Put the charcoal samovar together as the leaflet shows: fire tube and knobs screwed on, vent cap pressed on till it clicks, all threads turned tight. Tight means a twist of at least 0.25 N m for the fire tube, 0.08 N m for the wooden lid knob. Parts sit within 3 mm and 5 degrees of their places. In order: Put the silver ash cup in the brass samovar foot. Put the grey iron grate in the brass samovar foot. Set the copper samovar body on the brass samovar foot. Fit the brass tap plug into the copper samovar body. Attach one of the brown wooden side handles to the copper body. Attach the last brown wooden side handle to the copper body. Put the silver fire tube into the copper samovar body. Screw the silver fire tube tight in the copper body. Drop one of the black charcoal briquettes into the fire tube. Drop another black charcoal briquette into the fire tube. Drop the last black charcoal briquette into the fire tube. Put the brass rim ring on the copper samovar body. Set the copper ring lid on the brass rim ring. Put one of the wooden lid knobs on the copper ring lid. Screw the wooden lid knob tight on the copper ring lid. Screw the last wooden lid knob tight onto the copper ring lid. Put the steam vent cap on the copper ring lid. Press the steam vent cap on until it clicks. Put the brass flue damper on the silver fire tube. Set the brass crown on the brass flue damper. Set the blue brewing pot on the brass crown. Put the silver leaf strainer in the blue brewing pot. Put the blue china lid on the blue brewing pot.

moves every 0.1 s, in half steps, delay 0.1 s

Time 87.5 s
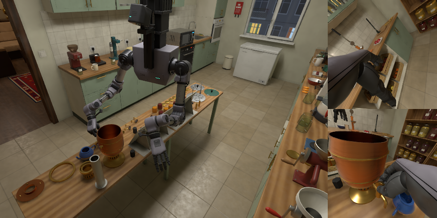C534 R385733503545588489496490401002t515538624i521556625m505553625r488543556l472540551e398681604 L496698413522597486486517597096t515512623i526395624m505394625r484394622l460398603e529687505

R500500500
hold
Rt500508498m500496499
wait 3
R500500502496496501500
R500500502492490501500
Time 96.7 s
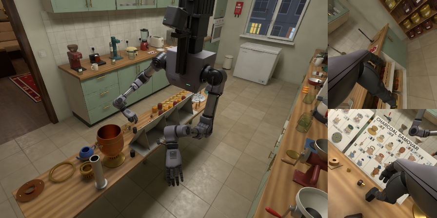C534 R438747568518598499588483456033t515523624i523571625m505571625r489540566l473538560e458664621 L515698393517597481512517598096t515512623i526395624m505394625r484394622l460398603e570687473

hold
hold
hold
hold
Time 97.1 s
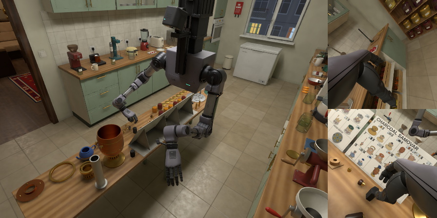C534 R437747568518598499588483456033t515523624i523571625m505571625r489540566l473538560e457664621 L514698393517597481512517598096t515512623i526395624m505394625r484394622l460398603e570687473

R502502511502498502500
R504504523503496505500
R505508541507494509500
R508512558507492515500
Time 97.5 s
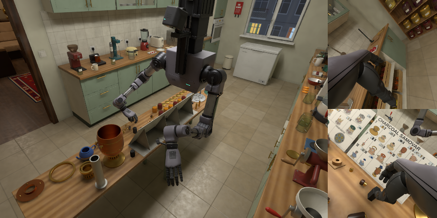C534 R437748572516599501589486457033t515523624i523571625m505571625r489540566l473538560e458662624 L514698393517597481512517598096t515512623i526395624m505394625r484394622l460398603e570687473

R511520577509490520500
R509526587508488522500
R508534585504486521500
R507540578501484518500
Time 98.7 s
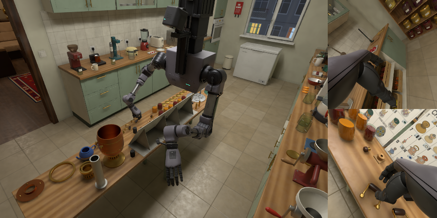C534 R439763605487599504596514475033t515523624i523571625m505571625r489540566l473538560e466653636 L514698393517597481512517598096t515512623i526395624m505394625r484394622l460398603e570687473

hold
hold
R498500500
R498500498
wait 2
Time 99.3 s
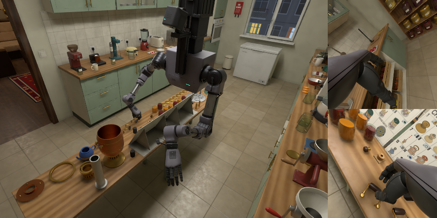C534 R438763605487599504596514475033t515523624i523571625m505571625r489540566l473538560e466653636 L514698393517597481512517598096t515512623i526395624m505394625r484394622l460398603e570687473

hold
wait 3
R500506500
R500512500
R498522500
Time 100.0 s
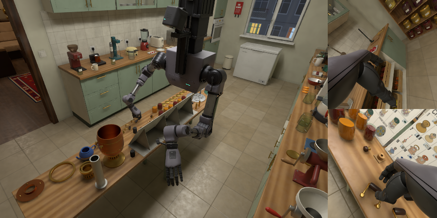C534 R439765605487599504596514475033t515523624i523571625m505571625r489540566l473538560e467655635 L514698393517597481512517598096t515512623i526395624m505394625r484394622l460398603e570687473

R498530502
R500534500
R500534498
R500526498
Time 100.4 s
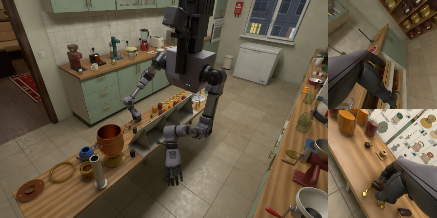C534 R438772605487599504596514475033t515523624i523571625m505571625r489540566l473538560e470663630 L514698393517597481512517598096t515512623i526395624m505394625r484394622l460398603e570687473

R500516500t500501500i500498500m500498500
R500508502500498500500t500504500i500495500m500495500
Rm500495500
R498502500t500504500i500495500m500495500
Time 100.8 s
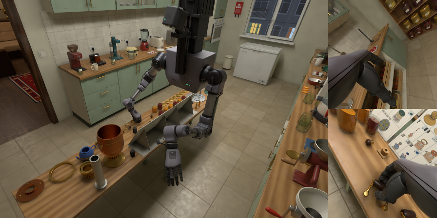C534 R438774605487599504596513476028t515525624i522568625m505568626r489540566l473538560e471665628 L514698393517597481512517598096t515512623i526395624m505394625r484394622l460398603e570687473

Rt500503501i500495500m500494500
Rt500503500i500495500m500495500
Rt500504500i500495500m500494500
Rt500505500i499495500m500494500
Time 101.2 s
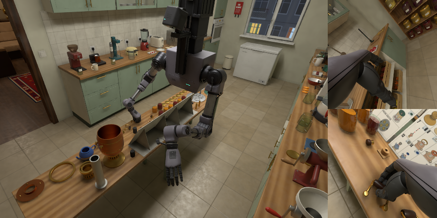C534 R438774605487599504596513476018t515529624i522562626m505561626r489540566l473538560e471665628 L514698393517597481512517598096t515512623i526395624m505394625r484394622l460398603e570687473

Rt501500500i499494500m500499500
Rt501505498i500498499m500498498
Rt501511497i500496498m500495497r500500498l500500498
Rt501518495i500494497m500493496r500500497
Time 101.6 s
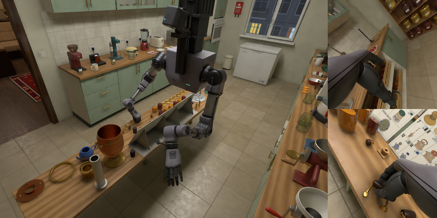C534 R438774605487599504596513476016t515529624i522561625m505559625r489540565l473538559e471665628 L514698393517597481512517598096t515512623i526395624m505394625r484394622l460398603e570687473

Rm500493497l500500497
Ri499492498m500492497r500500497
R500500500500502500500r500500497l500500498
Rl500500498
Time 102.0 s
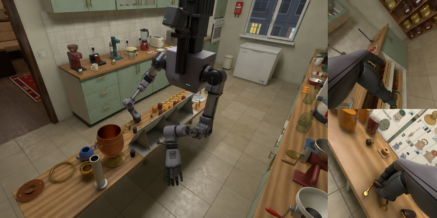C534 R438774605487599504596514475015t515530624i522561625m505559625r489540561l473538556e471665628 L514698393517597481512517598096t515512623i526395624m505394625r484394622l460398603e570687473

Rr500500497l500500498
hold
Rr500501497l500501498
R500494500
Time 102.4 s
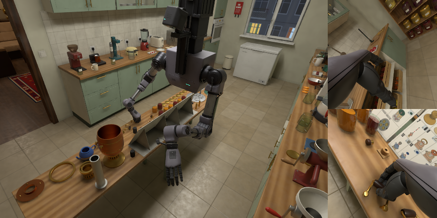C534 R438774605487599504596513475015t515530624i522560626m505559625r489540558l473538554e471665628 L514698393517597481512517598096t515512623i526395624m505394625r484394622l460398603e570687473

R500484500
R494470497r500501499l500501498
R490458488500504500500
R480448472500510500500
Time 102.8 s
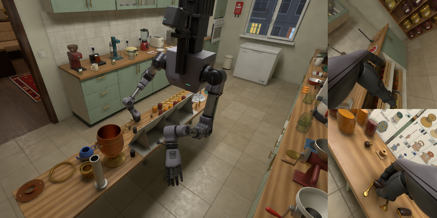C534 R437768603487599504596514474015t515530624i522561626m505559625r488542557l472540552e468659632 L514698393517597481512517598096t515512623i526395624m505394625r484394622l460398603e570687473

R469446456500516500500r500501499l500501499
R457448442500522500500
R449450430500526500500
R446448426500526500500
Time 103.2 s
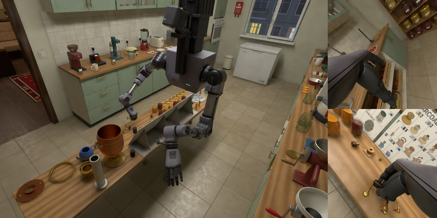C534 R429756591487599507590514459015t515530624i522561626m505559625r488543556l472540551e459653633 L514698393517597481512517598096t515512623i526395624m505394625r484394622l460398603e570687473

R446450426498526500500
R444448423498528500500
R444448423500528500500
R446450426500526500500
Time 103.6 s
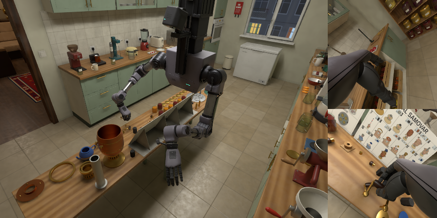C534 R417745575489599509580514442015t515530624i522561626m505559625r488543556l472540551e451651628 L514698393517597481512517598096t515512623i526395624m505394625r484394622l460398603e570687473

R448452426498526500500
R446450426500528500500
R446450426500528500500
R446452426500526500500
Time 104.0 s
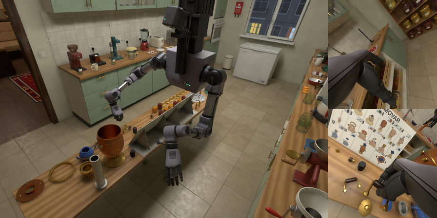C534 R407735561491599511568514428015t515530624i522561626m505559625r488543556l472540551e447654623 L514698393517597481512517598096t515512623i526395624m505394625r484394622l460398603e570687473

R446450424500526500500
R449448422500528502500
R450448424500528502500
R455448421500528500500
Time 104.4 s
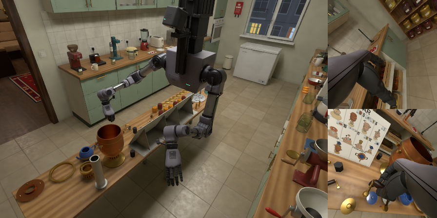C534 R395724544494599513552514415015t515530624i522561626m505559625r488543556l472540551e442660611 L514698393517597481512517598096t515512623i526395624m505394625r484394622l460398603e570687473

R459446418500530500500
R462446416500532502500
R464446417500530502500
R464444415500530502500
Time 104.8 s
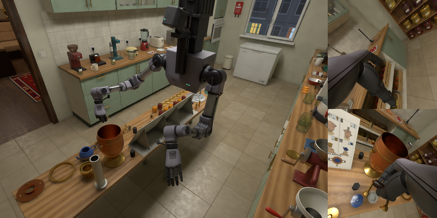C534 R385711524497599514528514405015t515530624i522561626m505559625r488543556l472540551e438667591 L514698393517597481512517598096t515512623i526395624m505394625r484394622l460398603e570687473

R464444415500530502500
R464446417500530500500
R464446417500532500500
R464444415500532502500
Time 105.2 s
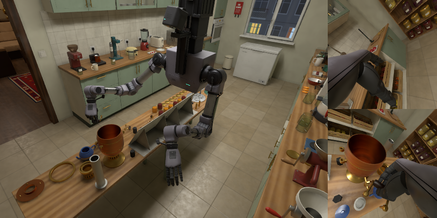C534 R378699505501599514505514401015t515530624i522561626m505559625r488543556l472540551e436667568 L514698393517597481512517598096t515512623i526395624m505394625r484394622l460398603e570687473

R466446417502530502500
R466446417502530500500
R464444415500530502500
R464446417500530502500
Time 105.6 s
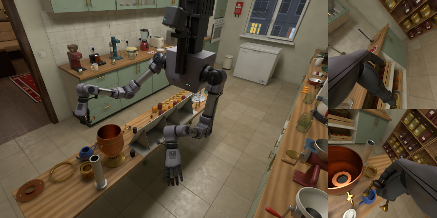C534 R371688489504599514485514402015t515530624i522561626m505559625r488543556l472540551e434663551 L514698393517597481512518598096t515512623i526395624m505394625r484394622l460398603e570687473

R466448417500530502500
R475460423500528502500
R486476431502526502500
R506508444502522502500
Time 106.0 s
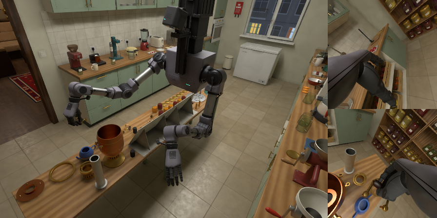C534 R365678470507599513462515409015t515530624i522561626m505559625r488543556l472540551e434648528 L514698393517597481512518598096t515512623i526395624m505394625r484394622l460398603e570687473

R526538456500516502500
R544566469500512502500
R555580475500510502500
R561584478500510502500
